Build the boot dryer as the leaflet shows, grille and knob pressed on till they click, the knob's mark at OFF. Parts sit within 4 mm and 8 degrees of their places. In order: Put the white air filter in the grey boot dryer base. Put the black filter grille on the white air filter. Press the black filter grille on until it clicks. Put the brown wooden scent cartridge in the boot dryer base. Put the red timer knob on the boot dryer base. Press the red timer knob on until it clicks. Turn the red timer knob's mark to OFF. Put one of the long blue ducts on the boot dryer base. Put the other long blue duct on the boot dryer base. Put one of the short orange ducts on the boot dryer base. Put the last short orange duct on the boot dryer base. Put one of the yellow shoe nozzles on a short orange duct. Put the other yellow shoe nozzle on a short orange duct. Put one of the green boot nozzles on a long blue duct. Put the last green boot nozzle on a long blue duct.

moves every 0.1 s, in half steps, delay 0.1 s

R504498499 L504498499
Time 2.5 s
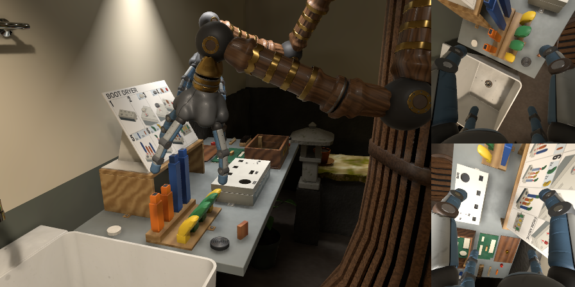C516 R486541581487598487435502576195t500390679i609500679m500609679r391500679e584504634 L484559445476595522567500574195t500610679i610500679m500390679r390500679e600526419

B500497495
R502498499 B499489481
B498479464
L503498510 B497471450
B497465441
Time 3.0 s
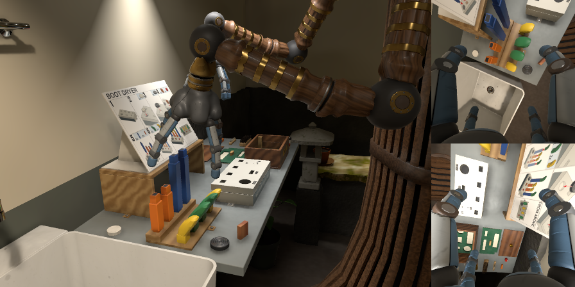C516 R492541597487599489441501581195t500390679i609500679m500609679r391500679e591504642 L480559462478594524573499568195t500610679i610500679m500390679r390500679e595526426

B496463437
B496465440
B497472450
B498480464
B499490481
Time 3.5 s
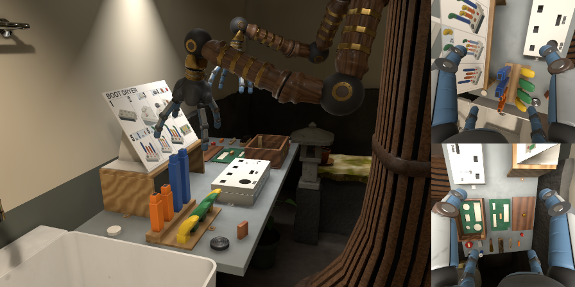C516 R518542648484598490460502592195t500390679i609500679m500609679r391500679e625504667 L477559518483595527586501551195t500610679i610500679m500390679r390500679e580526456

hold
hold
hold
hold
hold
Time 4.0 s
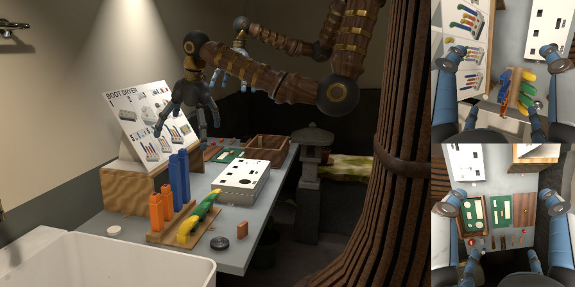C516 R519541648484598492462502592195t500390679i609500679m500609679r391500679e629504670 L476559519484595528587500550195t500610679i610500679m500390679r390500679e578526460

hold
hold
hold
R500498493
R501498494 Lt500499500i499500500m500501500r501500500
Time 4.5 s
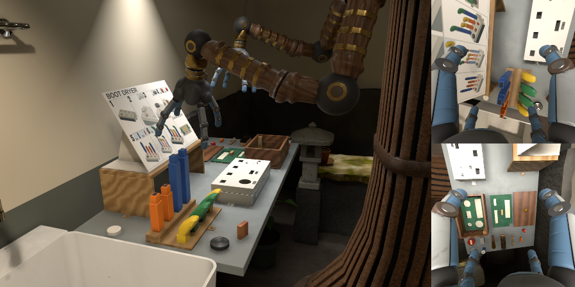C516 R520541650484598491462502592195t500390679i609500679m500609679r391500679e630504670 L477559521484595528587500550195t500610679i610500679m500390679r390500679e578526461

R498496511505500504500t500506500i494500500m500494500r506500500 L496496493498504504500t500494500i494500500m500506500r506500500
R493494530511502510500t500512500i489500500m500489500r511500500 L485490488495510510500t500488500i488500500m500512500r512500500
R485494548519502514500i489500500m500489500r511500500 L475486480489516516500t500489500i488500500m500512500r512500500
R480494561525502520500t500509500i489500500m500489500r511500500 L467484474485520521500t500491500i489500500m500511500r511500500
R475492576527504523500t500506500i489500500m500489500r511500500e525490513 L461482473485524524500t500494500i489500500m500511500r511500500
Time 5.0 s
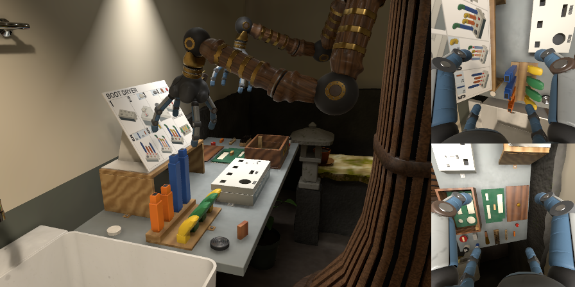C516 R517541658476597502463489592177t500402679i598500679m500598679r402500679e632503671 L472557518478594524591511541176t500598679i597500679m500403679r403500679e577525458

R471490583529504522500t500505500i489500500m500489500r511500500e521486515 L460482468485524524500t500495500i489500500m500511500r511500500
R469490589526502519500t500505500i489500500m500489500r511500500e513486516 L460482468484522523500t500495500i489500500m500511500r511500500
R467490593523502516500t500507500i489500500m500489500r511500500e504484517 L459482469483522521500t500493500i489500500m500511500r511500500
R466490596518504512500t500508500i489500500m500489500r511500500e492480522 L457482471481524519500t500492500i489500500m500511500r511500500
R466488596513502506500t500508500i489500500m500489500r511500500e480472527 L455480467479524519500t500491500i489500500m500511500r511500500
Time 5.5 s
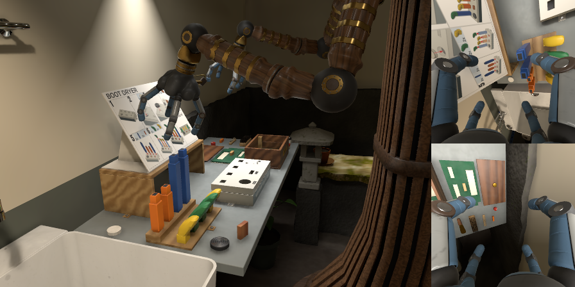C516 R507538683461589524470463588151t500411679i582500679m500582679r418500679e637499675 L459552509462591516592535515150t500588679i582500679m500418679r418500679e572522450

R465488594510502501500t500508500i489500500m500489500r511500500e467466531 L453480468478526514500t500491500i488500500m500512500r512500500
R465488594505502497500t500509500i489500500m500489500r511500500e458458534 L452478467478526510500t500491500i488500500m500512500r512500500
R470488579502502496500t500509500i488500500m500488500r512500500e457460530 L451478465477528505500t500491500i488500500m500512500r512500500
R479490559501500497500t500509500i488500500m500488500r512500500e465468523 L451478465477528501500t500491500i488500500m500512500r512500500
R488492534501500497500t500509500i488500500m500488500r512500500 L451478465477526498500t500491500i488500500m500512500r512500500
